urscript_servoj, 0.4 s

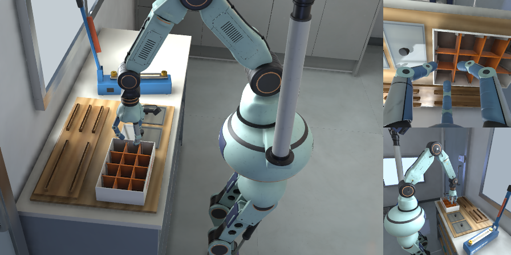R joints -10 31 118 1 28 -55, 421 77 125, -2 2 -100, 44 90 1, 46, tips 0 -31 146, 27 16 147, -27 16 147. Torso joints 318. Base. Camera 200 1283 1184, 1 -77 -64, -100 -7 7
servoj([-0.1675, 0.5486, 2.0511, 0.0158, 0.4817, -0.9588])
rq_move(172)
set_thumb([0.000, -0.031, 0.146])
set_index([0.027, 0.016, 0.147])
set_middle([-0.027, 0.016, 0.147])
set_torso([0.318])
set_base([0.000, 0.000, 0.0000])

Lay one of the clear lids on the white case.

servoj([-0.0989, 0.5357, 2.0811, 0.0121, 0.4580, -0.7277])
set_index([0.026, 0.016, 0.147])
